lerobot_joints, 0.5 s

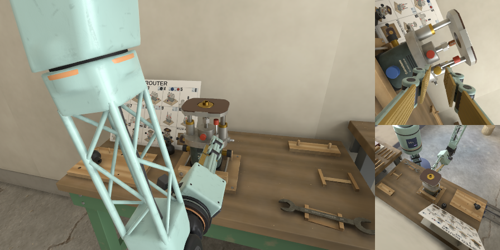R joints -35 67 123 -91 90 133, 701 51 927, 59 -81 0, -43 -32 84, 30. Torso joints 162. Base. Camera 308 414 1276, 73 -52 -45, -60 -80 -6
{"j1.pos": -34.5, "j2.pos": 67.4, "j3.pos": 123.4, "j4.pos": -91.5, "j5.pos": 90.2, "j6.pos": 133.2, "grip.pos": 17, "t1.pos": 161.5, "forward.pos": 0.0, "left.pos": 0.0, "turn_left.pos": 0.0}

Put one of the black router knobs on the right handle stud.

{"j1.pos": -38.9, "j2.pos": 65.2, "j3.pos": 119.5, "j4.pos": -86.7, "j5.pos": 86.0, "j6.pos": 106.2, "grip.pos": 17, "t1.pos": 161.5, "forward.pos": 0.0, "left.pos": 0.0, "turn_left.pos": 0.0}
